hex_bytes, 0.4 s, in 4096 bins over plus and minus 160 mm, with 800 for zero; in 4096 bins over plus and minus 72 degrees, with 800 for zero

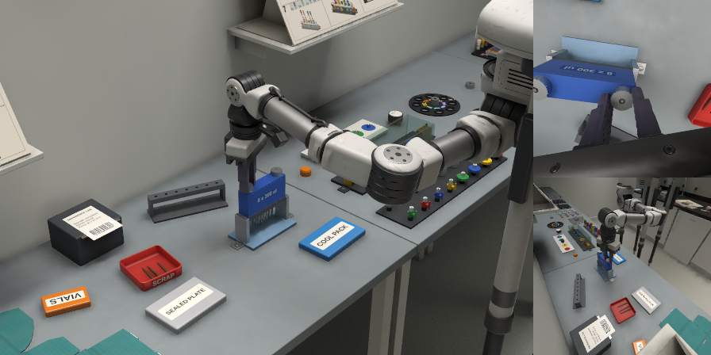R -45 891 1481, 0 100 0, -37 0 -93, 24. Base. Camera 1038, 0 51 86, 100 0 0

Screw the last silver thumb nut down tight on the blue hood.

800800800800800854A53800800800
